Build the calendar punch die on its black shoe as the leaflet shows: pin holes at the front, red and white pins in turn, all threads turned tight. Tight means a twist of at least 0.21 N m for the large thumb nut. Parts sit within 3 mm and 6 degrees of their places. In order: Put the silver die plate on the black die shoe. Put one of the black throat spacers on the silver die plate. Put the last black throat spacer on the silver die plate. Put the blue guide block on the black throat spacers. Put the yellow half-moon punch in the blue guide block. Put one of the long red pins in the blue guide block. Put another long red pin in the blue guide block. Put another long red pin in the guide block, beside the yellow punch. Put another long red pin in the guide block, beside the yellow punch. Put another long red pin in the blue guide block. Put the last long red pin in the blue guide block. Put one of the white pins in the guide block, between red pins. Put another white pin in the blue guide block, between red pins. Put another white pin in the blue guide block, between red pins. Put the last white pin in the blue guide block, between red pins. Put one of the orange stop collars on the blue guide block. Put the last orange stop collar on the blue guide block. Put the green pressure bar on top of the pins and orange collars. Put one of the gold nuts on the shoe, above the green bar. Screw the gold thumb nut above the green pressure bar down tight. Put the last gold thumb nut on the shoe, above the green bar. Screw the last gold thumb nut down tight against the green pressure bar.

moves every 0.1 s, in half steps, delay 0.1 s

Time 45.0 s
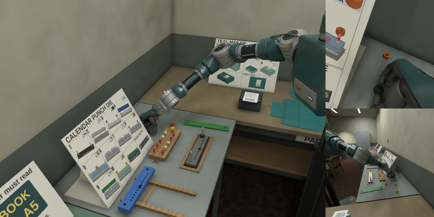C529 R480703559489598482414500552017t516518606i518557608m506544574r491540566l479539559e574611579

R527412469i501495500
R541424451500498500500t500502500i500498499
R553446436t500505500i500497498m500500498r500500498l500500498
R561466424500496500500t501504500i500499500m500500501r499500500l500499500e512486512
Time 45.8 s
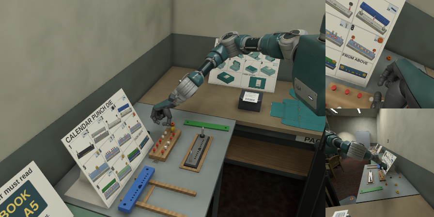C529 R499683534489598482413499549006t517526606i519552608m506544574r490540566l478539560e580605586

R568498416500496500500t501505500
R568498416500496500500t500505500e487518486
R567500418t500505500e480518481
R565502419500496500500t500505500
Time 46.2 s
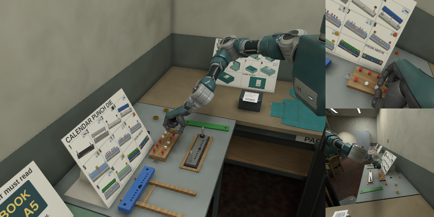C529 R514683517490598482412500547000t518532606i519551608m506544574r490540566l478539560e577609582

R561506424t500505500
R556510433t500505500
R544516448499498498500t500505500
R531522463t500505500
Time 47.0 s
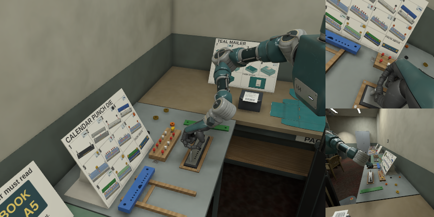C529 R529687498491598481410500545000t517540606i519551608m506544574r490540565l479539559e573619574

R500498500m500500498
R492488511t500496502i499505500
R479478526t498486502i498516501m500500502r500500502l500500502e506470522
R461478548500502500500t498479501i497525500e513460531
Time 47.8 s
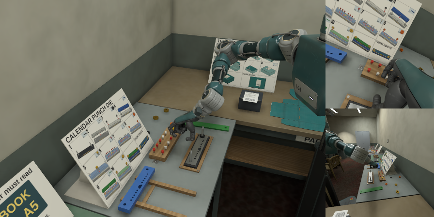C529 R516683514491598481411500546028t515517607i516577608m507544574r490540565l479539559e578608583

R436498578500504500500t501499500
R438498579501504502500
R437498580501504502500
R437500580
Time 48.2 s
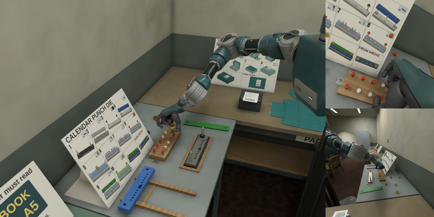C529 R502683532490598482413500548029t516516607i516577608m507544574r490540566l479539560e581605586

R436502578500504500500e496488500
R441510575e488492495
R445520569501504502500
R455538558
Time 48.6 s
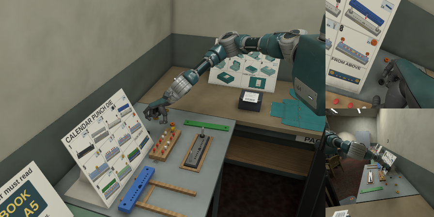C529 R488685549490598481414501550029t516516607i516577608m507544574r490540566l479539560e579603585

R463552547
R476562532500502500500
R485564520
R494560510
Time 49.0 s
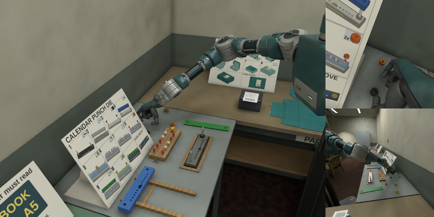C529 R480696558490598481414501552029t516516607i516577608m507544574r490540566l479539560e575609580

R499550503
R502530499
hold
hold
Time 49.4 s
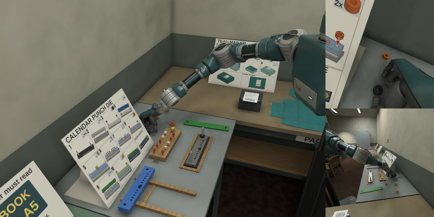C529 R480705559490598481414501552029t516516607i516577608m507544574r490540566l479539560e573614577

hold
R506506495t500504499i500497500
R510516493t501506499i501495500
R511518495i501495500e495506494
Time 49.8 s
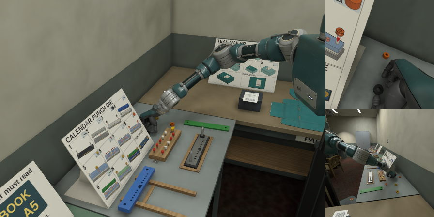C529 R480707559490598482414501552024t516519607i516574608m507544574r490540566l479539560e574614577

R505514497t500503500i500495500
R501508497i500495500
R504506498t500501500i501495500
Rt500497500i501495500
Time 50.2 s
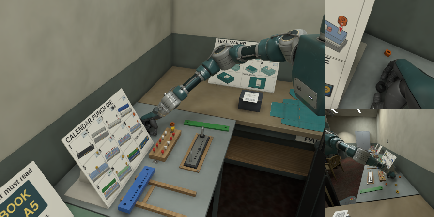C529 R481709558489598482414500552018t517522606i517568607m507544574r490540566l479539560e573615576

Ri501495500
Ri500495501
Ri500496501
R505504497i500495501
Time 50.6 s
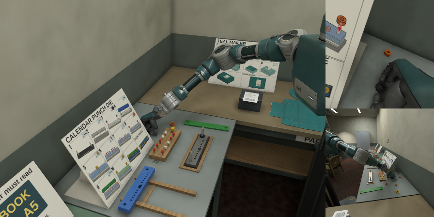C529 R480709559489598482414500552018t517520606i518563608m507544574r490540566l479539560e573615576

Ri500495500
Ri501495500
Ri501495500
Ri501495500
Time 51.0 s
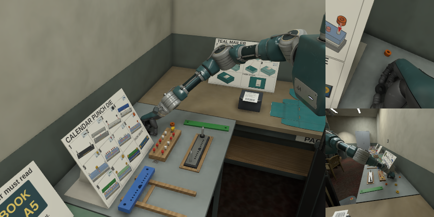C529 R480709559489598482414500552015t517520606i519557608m507544574r490540566l479539560e573615576

Ri500495500
Rt500501500i500499499
Rt500503500i500499499m500500498r500501499l500500499
R505500497t500506500i501497498m500500497r500500497l501500497
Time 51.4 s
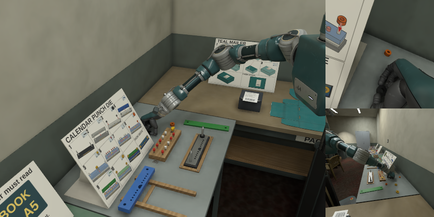C529 R481709559489598481414501552012t517521606i519554607m507544573r490540565l479539559e573615576

Rt500505500m500500497
R503498501t500504499i500496498m500500497r500500497l501500497
Rt500504499i500496499m500500497r500500497l500500498
R502494499m500500497l500500498
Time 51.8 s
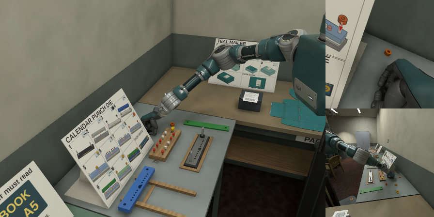C529 R481709559490598482414501552004t517527605i520549605m507544569r491540561l479539556e573615576

R503492496i500499501m500500497r500500497l500500498
R503486496t500501502i499503503m499500506r499500505l500500505
R504468498t500504501
R505446496t501504501l500500504
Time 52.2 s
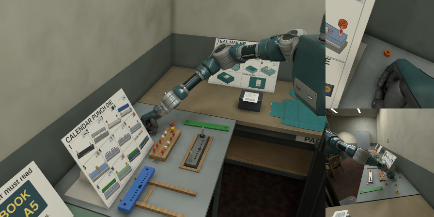C529 R481706559489598482414500552001t517530606i519551608m506543572r490540564l479539559e574613578

R513422485t501505500
R524410471t500505500
R539418452502498499500t500505500m500500501
R553436434t500505500e519470522
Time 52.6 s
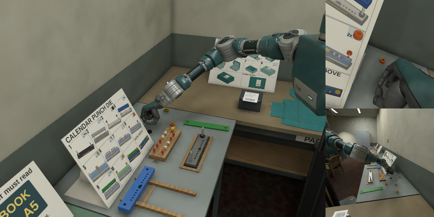C529 R485689553489598482414500552000t517537606i519551608m506543574r490540566l479539559e579606584

R563458420500496500500t500505500e513482514
R569478413500496500500t500505500e511496508
R573494409500496500500t500500499i500498499e505508502
R573498409500496500500t501502498i501496497m500500498r500501499l500500499e497514495
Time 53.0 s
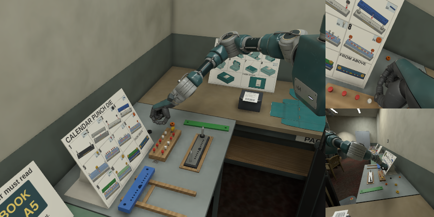C529 R499683536489598482413499550000t517540607i519552609m506543574r490540566l479539560e581604586

R573500409499496498500m500500497r500500497l500500497e492520488
R572500410499496498500m500500497e488524484
R572500410500496500500t500502499i500498499m500500497r500500497l501500497e481524480
R571500412500496500500r500501498l501501498e480528477
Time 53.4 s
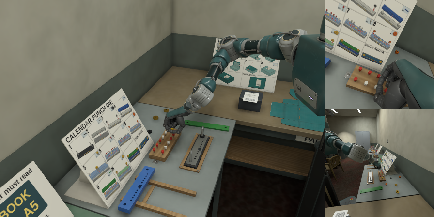C529 R514683517490598482412500547000t518540606i519551607m506543571r490540562l478539556e578609583

R566502417500496500500m500501498e477532471
R559508425r500501499e477536467
R548516439500498500500e481532469
R536520456m500500499
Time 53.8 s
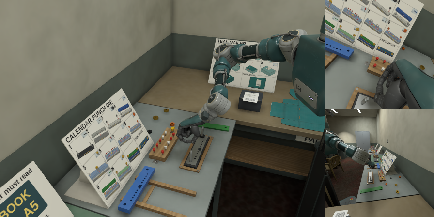C529 R526685501490598482411499545000t517540606i519551608m506544569r490541561l479540555e573616576

R520514477
R509506491t500501499
hold
R501500497500498500500
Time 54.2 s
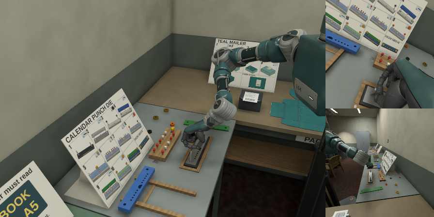C529 R529687498490598482411500545000t517539606i519551608m506544568r490541561l479540555e572619574

hold
R502498499
R499496503i500499499
R488492517t500495502i500506500m500500502r500500501l500500501
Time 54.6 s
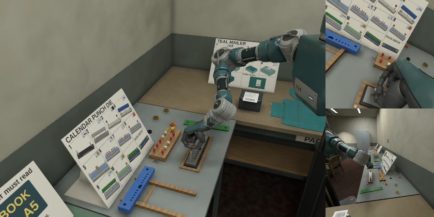C529 R528687498491598482410500544000t517539606i519551608m506544568r490541561l479540555e572618574

R475488535500502500500t498486502i498517501r500500502l500499502
R460488559t498479501i497525500m500500502r500501503l500499504
R446492575500504500500t498483500m500500502r500500502l500499503
R437494586i498511499m500500504r500500502
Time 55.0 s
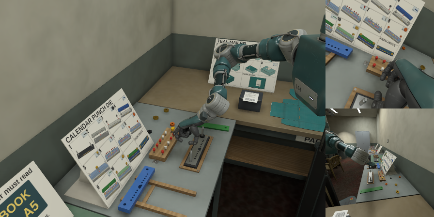C529 R520685510490598482411500546024t515520607i517574608m506544571r490541564l478539559e577612581

R436496587500504500500t500496500e522460532
R436498589i500501500r500500502
R436498589500504500500r500499501
R436498589t501500499r500499501
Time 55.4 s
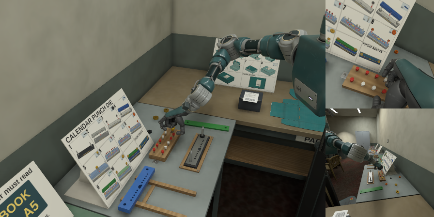C529 R506685529491598482412501548029t515516607i516578607m506544574r490541566l478539559e581606586

R436500587501504502500
R438504588501504502500
R441510584500504500500e492492497
R446522575500504500500e484500490
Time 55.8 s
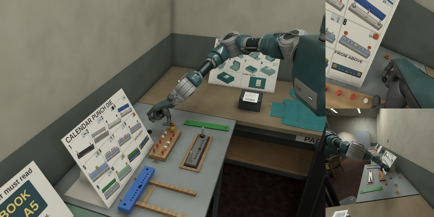C529 R492686548490598482414501550029t516517607i516578607m506544574r490540566l478539559e581603587

R451540564e478514482
R465556548501502502500e479524479
R477566531
R490566516503502501500
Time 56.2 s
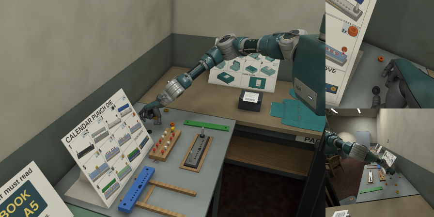C529 R483697560490598482414501551029t516517607i516578607m506544574r490540566l478539559e577608583

R498556505
R503532501
hold
hold
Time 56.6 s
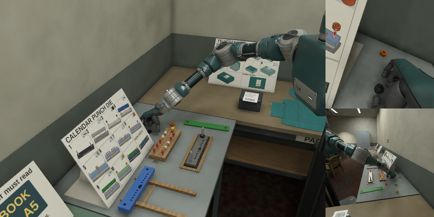C529 R483705561489598483415500552029t516517607i516578607m506544574r490540566l478539559e575612580

R503498496500500500500
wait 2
R504506500t500502500i500497500
R505512502t500505500i500495500
R504514500
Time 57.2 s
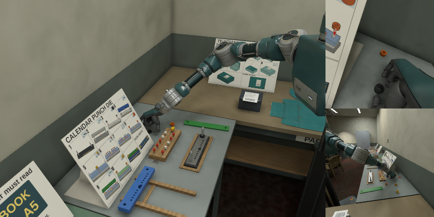C529 R483706561490598483415500552027t516518607i516576607m506544574r490540566l478539559e575613579

R504510498t501504500i501495500
R504508498t500502500i500495500
R504504498t500502500i500495500
Ri501495500
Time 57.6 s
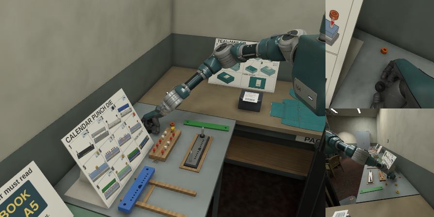C529 R483708561490598483415500552019t517522607i517570608m506544574r490540566l478539559e575614579

R502500499t501503500i501495500
Rt501504500i501495500
Ri500495500
Rt500504500i500495500
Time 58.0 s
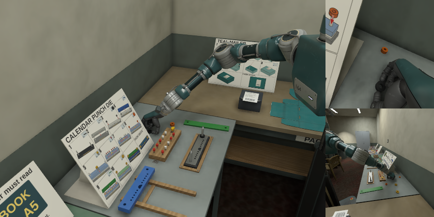C529 R483709561490598482415500552013t517526607i518564608m506544574r490540566l478539559e575614579

Rt500502500i499500500
Rt500501499i501498499
Rt500503498i501496498m500500497r500500497l501501498
Rt500503498i501495497
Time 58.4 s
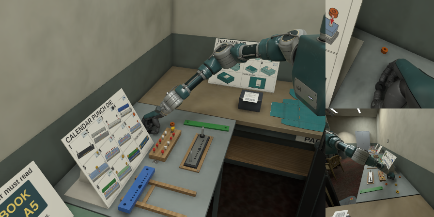C529 R483709561490598483415500552011t518527606i518562608m506544574r490540566l478539559e575614579

R503498496t500505499i501494498m500500497r500500497l501501497
Rm500500497r500500497
R504494498m500500497r500500497l500500498
R504486498m500500497r500500497l500500498
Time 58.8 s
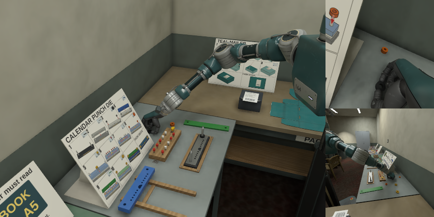C529 R483708561490598483415500552010t518529607i518563608m506544569r490540562l479540556e575614579

R503466496
R504444494t500503498i501493496m500500497r500501497l500501498
R513422485
R522410472e518454529
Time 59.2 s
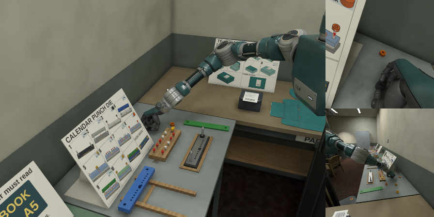C529 R484700560489598483415500552009t518529607i518563608m506544566r490541559l479541553e578609583

R536418451500498500500t499503498i501493497m500501497r500501498l500501498
R549434432500496500500
R562460417
R565480410500496500500r499501499
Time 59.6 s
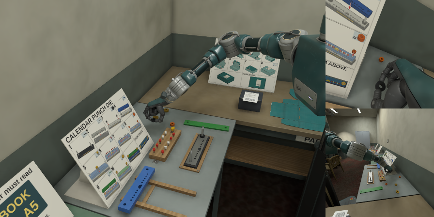C529 R492684549489598483414499551010t518529607i518563609m506545563r490542556l478542551e582603588

R568494407
R569498404499496498500e492510493
R568498402497494499500e487516486
R569500404e483520484
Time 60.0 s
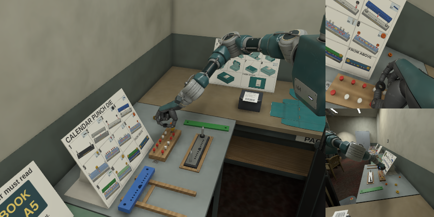C529 R506683530490598482413500549010t518529607i518563609m506545563r490542556l478542551e581605586

R568500407500496500500e478526477
R566500408500496500500e475532472
R563504414500496500500e474534468
R558508423500496500500
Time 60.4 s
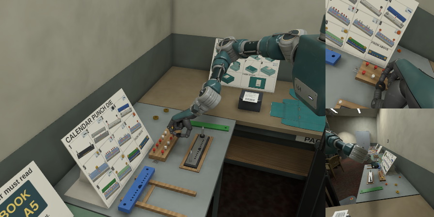C529 R520683510490598481411500546010t518529607i518563609m506545562r490542556l478542551e576612580

R545516438
R534522455
R519516475
Rt499501499r500501500
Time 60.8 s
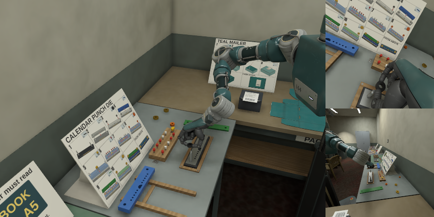C529 R528687498490598481411500545010t518529607i518563609m506545562r490542556l478542551e573619574

Rt499500499i501495497m500500501r500500501l500499501
Rt499499499m500499503r500500502l501499502
Rt499500499m500499504r500499503
R500504496i500496498l501499502
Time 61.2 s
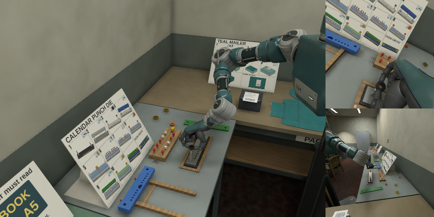C529 R529687498490598481411500545010t518528607i518562608m506544565r490542557l478541552e573619574

R500508496m500500502r500499502
R502510495
R503510496r500500501
R502512499
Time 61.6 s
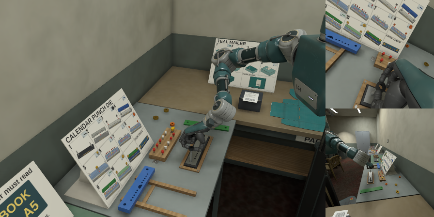C529 R528689498491598481411500545010t517527606i518562608m506544567r490541560l479540554e572620573

R502512499t500502499
R502510499
R502510499r500500499
R502510499i501495498
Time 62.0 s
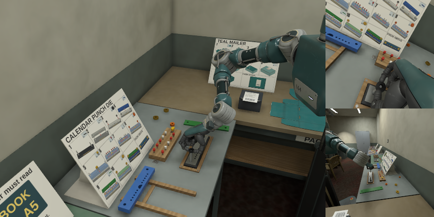C529 R528692498491598481411500545010t518528607i518562608m506544567r490541560l479540554e573621573

R504510498m500500499
R501510497
R501512497
R502512499e497498499
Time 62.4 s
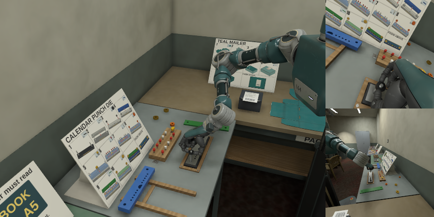C529 R528694498491598481411500545010t518528607i518562608m506544566r490541559l479540554e573622572

R504510498
R502510499
R502510499
R502510499
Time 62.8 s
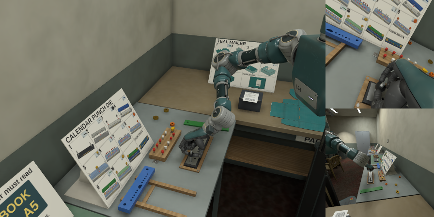C529 R528697498491598481411500545010t518528607i518562608m506544566r490541559l479540554e573622572

R502512499
R502512499
R502510499t499501500i501496498
R502510499m500500501
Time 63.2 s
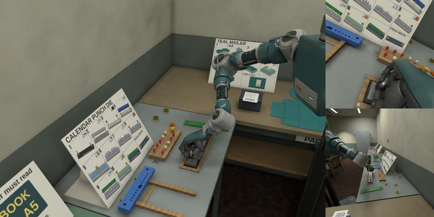C529 R528699498490598481411500545010t518528607i518562608m506544566r490541559l479540554e573624571

R502510499r500500501
R502510499t499501499
R502510499m500500501l500500501
R502512499
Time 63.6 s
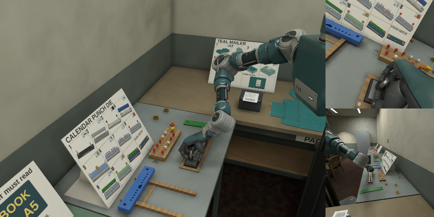C529 R528702498490598481411500545010t518528607i518562608m506544567r490541560l479540554e573625571

R502512499
R502512499
R502508499
hold
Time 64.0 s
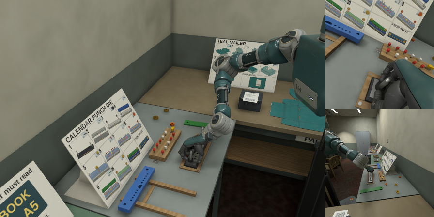C529 R528704498490598481411500545010t518528607i518562608m506544568r490541560l478540555e574626570

hold
Ri500498499
R501498497t499500500i500499500
Rt500499500i500501500
R502494499t500498500i500502500
